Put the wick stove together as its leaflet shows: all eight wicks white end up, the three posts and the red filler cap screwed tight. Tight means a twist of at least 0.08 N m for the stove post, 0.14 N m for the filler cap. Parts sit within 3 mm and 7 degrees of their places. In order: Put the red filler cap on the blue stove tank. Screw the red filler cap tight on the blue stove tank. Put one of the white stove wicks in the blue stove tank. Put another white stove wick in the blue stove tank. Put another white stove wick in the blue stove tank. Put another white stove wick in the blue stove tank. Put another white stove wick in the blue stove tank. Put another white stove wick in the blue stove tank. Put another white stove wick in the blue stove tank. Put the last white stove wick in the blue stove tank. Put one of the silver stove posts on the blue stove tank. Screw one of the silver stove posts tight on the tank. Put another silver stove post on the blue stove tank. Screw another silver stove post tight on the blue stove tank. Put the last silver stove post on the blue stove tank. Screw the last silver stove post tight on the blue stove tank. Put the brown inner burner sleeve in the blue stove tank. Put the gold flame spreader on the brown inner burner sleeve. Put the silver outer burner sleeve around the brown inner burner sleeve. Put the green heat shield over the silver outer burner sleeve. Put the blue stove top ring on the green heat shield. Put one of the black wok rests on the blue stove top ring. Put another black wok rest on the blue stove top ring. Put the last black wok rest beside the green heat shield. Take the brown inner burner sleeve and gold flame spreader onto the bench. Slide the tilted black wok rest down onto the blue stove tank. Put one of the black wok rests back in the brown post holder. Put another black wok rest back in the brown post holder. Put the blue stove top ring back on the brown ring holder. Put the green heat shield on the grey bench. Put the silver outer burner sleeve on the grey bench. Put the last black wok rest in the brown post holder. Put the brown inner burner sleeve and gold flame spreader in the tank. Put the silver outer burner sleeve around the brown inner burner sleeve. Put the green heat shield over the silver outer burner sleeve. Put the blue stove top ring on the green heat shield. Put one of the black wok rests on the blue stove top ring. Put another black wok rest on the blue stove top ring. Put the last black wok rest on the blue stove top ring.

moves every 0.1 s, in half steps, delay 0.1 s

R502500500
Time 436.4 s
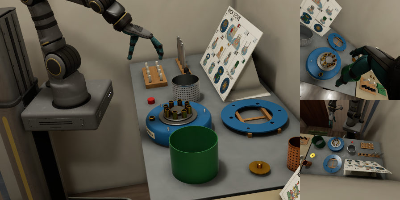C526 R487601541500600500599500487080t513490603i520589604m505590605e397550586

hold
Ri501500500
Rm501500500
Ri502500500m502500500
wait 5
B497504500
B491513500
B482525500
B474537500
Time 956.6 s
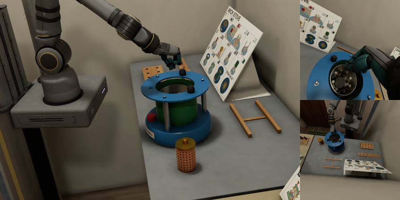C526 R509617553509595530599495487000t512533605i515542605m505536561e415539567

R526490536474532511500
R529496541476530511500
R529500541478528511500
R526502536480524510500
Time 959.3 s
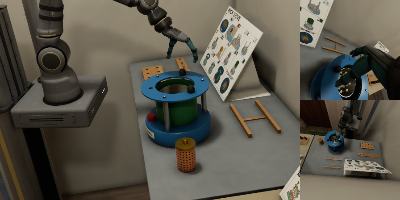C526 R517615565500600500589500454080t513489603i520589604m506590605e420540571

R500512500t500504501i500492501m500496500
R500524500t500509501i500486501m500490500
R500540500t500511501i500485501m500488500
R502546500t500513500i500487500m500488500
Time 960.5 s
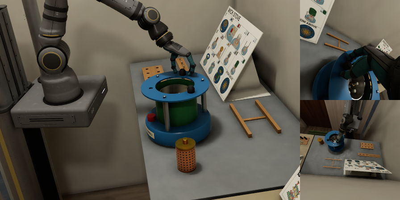C526 R517628566500600499589499454039t513512604i520561605m505566605e425541572

Rt500504500i500495500m500495500
Rt500504500i500495500m500495500
Rt500504500i500495500m500495500
Rt500504500i500495500m500495500
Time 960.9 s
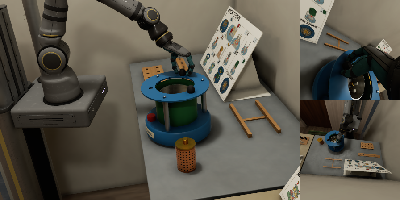C526 R517628566500600499589499454028t513517604i520555605m505560605e425541572

Rt500505500i500495500m500495500
Rt500505500i499500500m500495500
Rt500505500m500495500
Rt499500500m500495500
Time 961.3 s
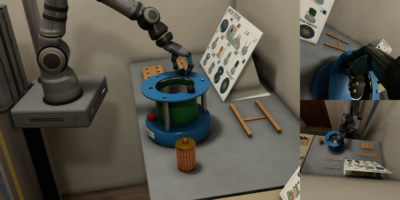C526 R517628566500600499589499454020t513521605i520553606m505555606e425541572

Rt500503499i500496499m500499499
Rt500508498i500493498m500497498
Rt501511497i499493498m500496497
hold
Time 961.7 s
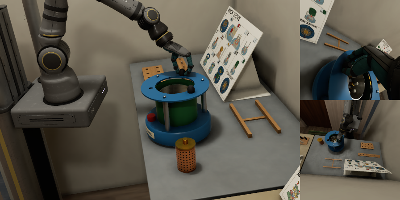C526 R517628566500600499589499454018t513522604i521552605m505554605e425541572

hold
R502486498t501510498m499495499
R502472500
R500456502i499494498
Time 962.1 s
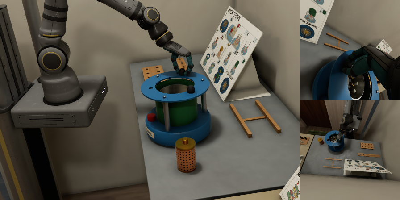C526 R517627566500600499589499454017t513522604i520552605m505553605e425541572

R499452506500498500500t501511497m500495498
R502462520500496502500t501512497i499493498
R505480536502494502500t501513496m500494497
R507500556500492502500t501514496i499492498
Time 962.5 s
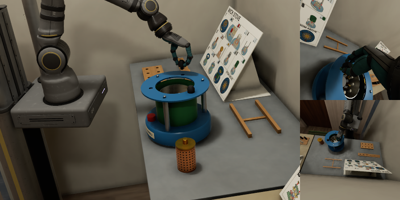C526 R517620568500600499589499455017t513522604i520552605m505553605e422540572

R510512571500490500500
R511524585500486500500
R513536595502486500500
R513548603502484500500
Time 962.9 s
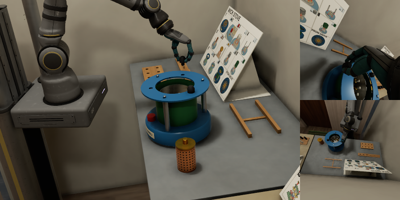C526 R519622581500600499592500461016t513523604i520551606m505553605e424541573

R514554609500484500500
R513558612500482500500
R513560614500482500500
R513560612502482498500
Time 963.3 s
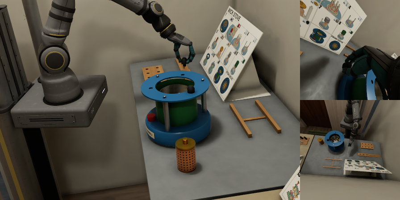C526 R521632600500600499596500471016t513523604i520551606m505553605e432544579

R515558611502484498500
R513558612502484500500
R513558612500484500500
R512558610500482500500
